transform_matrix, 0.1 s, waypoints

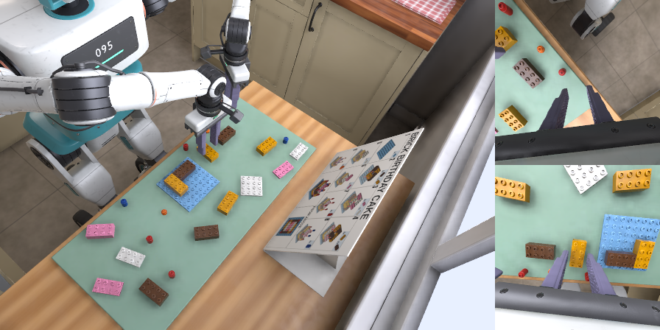R 377 97 52, 0 0 -100, -12 -99 0, 40. L 323 285 58, 0 0 -100, -82 57 0, 40. Base. Camera 723 -365 866, -22 50 -84, 82 56 12
right matrix: 0.993 -0.122 -0.001 0.377 -0.122 -0.993 0.001 0.097 -0.001 -0.001 -1.000 0.052; gripper: 0.040
left matrix: -0.566 -0.825 0.002 0.323 -0.825 0.566 -0.001 0.285 0.000 -0.002 -1.000 0.058; gripper: 0.040
base: 0.000 0.000 0.000

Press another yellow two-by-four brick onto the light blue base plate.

right matrix: 0.993 -0.114 -0.005 0.377 -0.114 -0.994 0.000 0.097 -0.005 0.001 -1.000 0.042
left matrix: -0.566 -0.825 0.002 0.322 -0.825 0.566 -0.002 0.286 0.000 -0.002 -1.000 0.058
